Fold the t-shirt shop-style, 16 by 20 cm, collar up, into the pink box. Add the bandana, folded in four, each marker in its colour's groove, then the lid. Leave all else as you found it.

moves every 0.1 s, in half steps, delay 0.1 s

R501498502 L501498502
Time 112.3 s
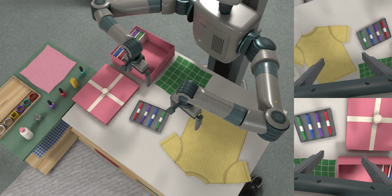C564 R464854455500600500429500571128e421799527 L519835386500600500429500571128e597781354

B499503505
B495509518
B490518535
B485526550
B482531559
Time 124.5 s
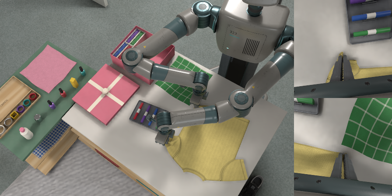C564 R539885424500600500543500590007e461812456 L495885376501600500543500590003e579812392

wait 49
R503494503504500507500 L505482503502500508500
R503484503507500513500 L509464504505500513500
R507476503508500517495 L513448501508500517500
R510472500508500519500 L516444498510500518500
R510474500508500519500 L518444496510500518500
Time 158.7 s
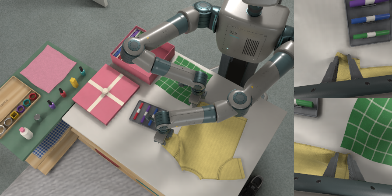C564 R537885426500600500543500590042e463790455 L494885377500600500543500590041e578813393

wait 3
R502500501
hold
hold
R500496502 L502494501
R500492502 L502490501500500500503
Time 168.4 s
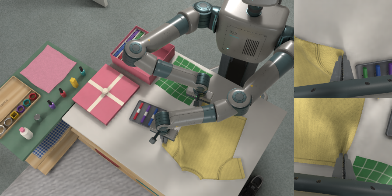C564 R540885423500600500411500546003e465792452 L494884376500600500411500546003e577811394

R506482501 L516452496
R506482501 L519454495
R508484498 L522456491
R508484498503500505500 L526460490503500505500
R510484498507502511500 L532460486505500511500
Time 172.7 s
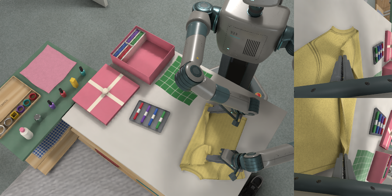C564 R554881416440574530434433535003e524788415 L546881351440575530434433535003e665835362

hold
L499498502
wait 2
R497496505500500500510 L497494503500500502510
R497494505500500498515 L497492503500500500515
R502494501495498489500 L502492501496498491500e486476493
R511496495491496480500 L511494495491496478500
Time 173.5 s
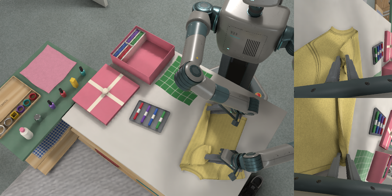C564 R554881416441575530434434535018e522787416 L545880351440575530434433535018e664835362

R520498491487496470500 L520498491487498470500
R526500490484498469500 L528498489484498467500
R532500486484500467500 L534500486484500467500
R535498483484500467504 L535498483484500467504
R539494483484500467500e453496519 L539494481484500467500
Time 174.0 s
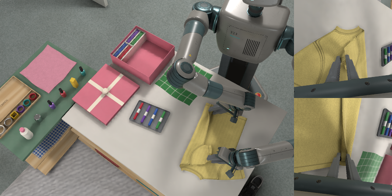C564 R558881414457588521422452539020e512785419 L550880349457588521422452539020e660824360

R541490480484500467504e458492520 L541488480482500467504
R546478479484500467500e461492519 L546476479482500467500
R554468475484500467505 L554466477482500467505
R559458472482500467500 L559458472484500467500
R561456471482500467500 L562456469484500467500
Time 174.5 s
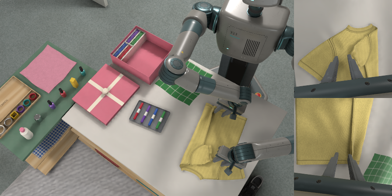C564 R568877409479597511413476543031e505783423 L560877344478597510413476543031e656814359

R561462471482500467500 L561462471484500467500
R556470475484500469500 L556468475484500469500e480452501
R537482483491500478500 L537480483488500476500
R519490492495500487500 L519488492
R506496499
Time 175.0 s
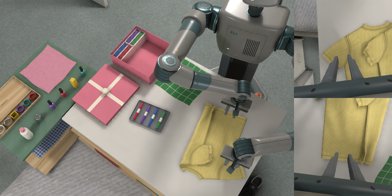C564 R579871404499600501410499544031e500784425 L571870339499600501411499545031e654805359

hold
hold
hold
R512502497 L510502498
R525506492 L520506491
R538510487 L533512484
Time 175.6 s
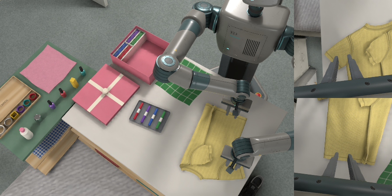C564 R580871403500600500410500544031e501785424 L572870338500600500411500545031e655805359

R547514483 L540516478
R551516482 L546518477
R553520481 L545520475
R549522482 L542522478
R542524486 L537524481
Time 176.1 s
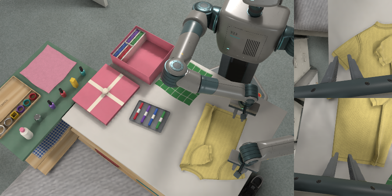C564 R590875399500600501410500544031e512788419 L581874333500600500411500545031e662808359

R530524489 L528526487
R521526493 L519526491
R512526497e517514492 L511526495
R506526501 L506524499
R502524501 L502524501
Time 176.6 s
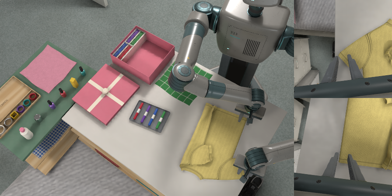C564 R596880397500600501410500544031e517791416 L586880330500600500411500545031e666811359

R502522501 L500522502
R500520502 L500520502
R500516502 L500514502e498506500
L500508502e498502500
Le498498500
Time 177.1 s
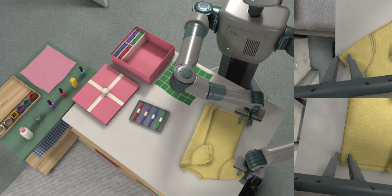C564 R596885397500600500410500544031e517794416 L586885330500600500411500545031e666813359

hold
hold
hold
R499502502 L499500502
R499502502500500500496 L499502502500500500496
R497502503 L497502503
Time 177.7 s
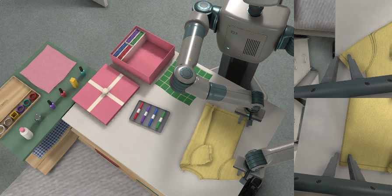C564 R596885397500600500410500544029e517793416 L586885330500600500410500545031e666812359

R495502503500500500494 L495502505500500500494
R493502506 L493502506
R493502506500500500495 L493502506500500498495
R491502506 L491502506
R491502506500500500495 L491502506500500500496
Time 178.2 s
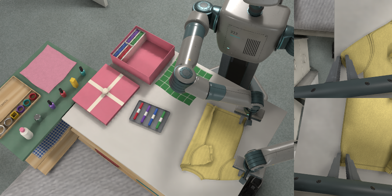C564 R596885397500600500410500544016e517793416 L585885330500600500410500545016e665812359

R491502506 L491502506
R491502506500500498497 L493502506500500500496
R491502506 L494502508
R491502504500500500495 L494502508500500498495
R491502504 L494502508
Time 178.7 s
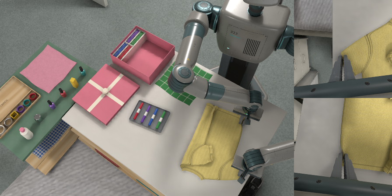C564 R594885398500600500410500544002e515793417 L584885331500600500410500544003e664813359

R493502504 L493502506
hold
hold
hold
R497502503
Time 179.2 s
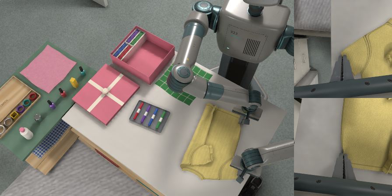C564 R594885398500600500410500544002e515793417 L583885332500600500410500544003e663813359

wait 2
R497496503 L497486505
R495488503 L495470505
R495484503 L491458506
R495482505 L488452509
R496482507497500497500 L484454512498500499500
R494484508497500495500 L480458513497500495500
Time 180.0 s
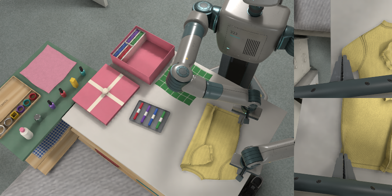C564 R593883399500600500410500544002e513792417 L581878333500600500410500545003e662809359

R491484506493500489500 L475460514494500491500
R489484507493500487500 L471460517493500487500
R487484507492500483500 L468462520492500483500
R488486509492500483500 L464464521492500483500
R488488509492500483500 L460466524492500483500e424466508
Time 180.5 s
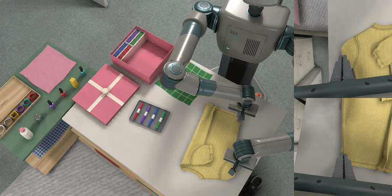C564 R591880400509599495411510544002e504792421 L575870336509599496411510544003e652804359

R488488509492500483500 L457470525492500483500e420470511
R486488510492500483500 L455470525490500484500
R484488510492500483500 L451474528490500484500
R484490512492500483500 L451476528490500484500
R484492512492500483500 L450480530492500483500
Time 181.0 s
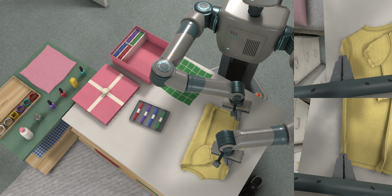C564 R588878401521597490413523543002e493794427 L566865340520597490413523543003e636798361

R484492510492500483500 L448484531492500483500e406474528
R484494510492500483500 L448486531492500483500e407464534
R484494510492500483500 L445490529490500484500e406468539
R482496512492500483500 L446492531490500484500e405474543
R484498512492500483500 L448498531490500484500e404478547
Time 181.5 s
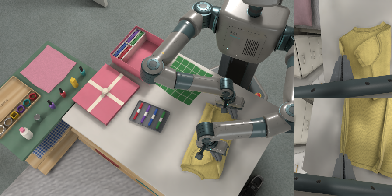C564 R584876403532593484416536541002e482799434 L554863346532593484416536541003e617792368

R484500510492500483500 L449500528492500483500
R486500511492500483500 L449504528492500483500
R486500510492500483500 L451508528492500485500
R486502510490500484500 L455512527490502486500
R488504509490500484500e457532545 L457514525490502486500
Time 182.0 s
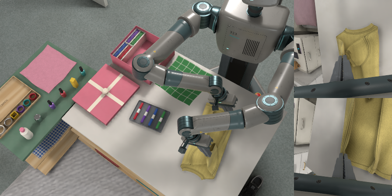C564 R581877405543588479421548539002e472805442 L543864352543588480421547539003e598792377

R488504509490500484500 L460518524490500484500
R490506509492500483500 L462520523490500484500
R490508509492500483500 L466524520490500484500
R491508506492500483500 L469526518490502484500
R493508506492500483500 L473530517490502484500
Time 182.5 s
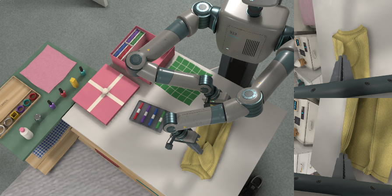C564 R578878406553581474427559536002e464812452 L535869356553581475427558536003e582799389

R495508505492500485500 L477532516490500484500
R497510505493500487500 L480532513493500487500
R497512505493500489500 L486534510493502489500
R500512502e487522522 L492534508e472580537
R500512502 L499534506e484578520
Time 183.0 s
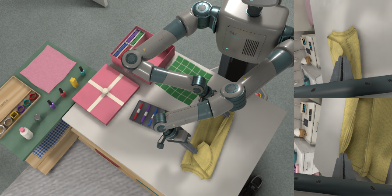C564 R576881407560574470433567533002e459819459 L530876358560575470433567534003e571811401

L505526503e494560510
L508516500498498500500
hold
hold
L505498503500500500500
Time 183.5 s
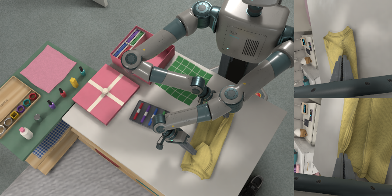C564 R576882407560574470433567533002e459820459 L530880358560574470433567533003e572818401

hold
hold
R504500501
R506500501
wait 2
R504498499
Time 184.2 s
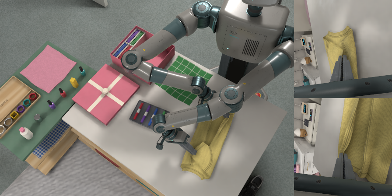C564 R577882407560574470433567533002e459820459 L530880358560574470433567533003e572818401

hold
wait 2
R504496501500500500510 L507494503500500500510
R506494501502500501513 L508492500500500502513
R502494501508500515500 L504494501507500513500
R497498505515500527500 L499498504515500527500e549470437
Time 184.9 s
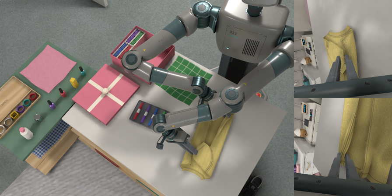C564 R577881407559576471432565534015e460819457 L530879358559576471432566534016e573817399

R489502507519500539500 L492500508519500539500
R484504510520500542500 L486500511522500542500e571468426
R477504514521500544500 L479502517523500544500
R471502517521500544500 L472498519523500544500
R468500520523500544500 L468498520523500544500
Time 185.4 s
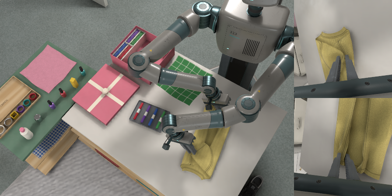C564 R573882409535592483417539541015e470804444 L527880360534592482418539541016e588812384

R466496520523500544504e565430446 L466496520525500543504
R466484520520500541500e558428458 L468486520522498540500
R469470518519500537507 L470472520519498537506
R477452514516500531500 L477452516516500531500
R484442512512502526500 L486442510514502525500
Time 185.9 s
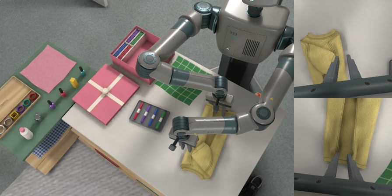C564 R566878412508600496411509544026e482789435 L520876364508600496411509544026e599813375

R488450509508506517500 L503448503510506516500
R490466509504512509500 L516464500506512509500
R486478510503520503500 L530478495503520503500e532486480
R486482510500526502503e492496508 L536482496500524502503e535488482
R484482512500530500500e487484515 L546480493500528500500
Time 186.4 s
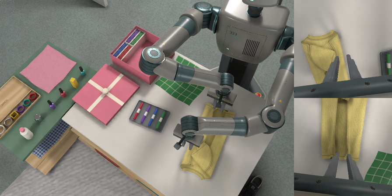C564 R563871414500600500415500553029e484782436 L523869363500600500415500553029e607810371

R485480514500532500500 L550478496500532500500
R483480514500534500500 L557478497500536500500
R481478517500538500500 L559478498500538500503
R481480515500542500500 L562480502500542498500
R481482517500544500503 L563482508500544498500
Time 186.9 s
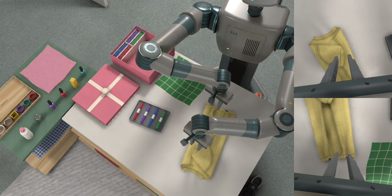C564 R559867416500600499431500573029e481778440 L534865363499600500431500573032e618809366

R483486516500544500500 L563484514500544498500
R485490516502546500500e486486520 L562488520502546500500
R487494515501548498500 L560492529502548501500
R489496515501550496500 L559496533501550504500
R489498515501550494500 L561498539501550504500
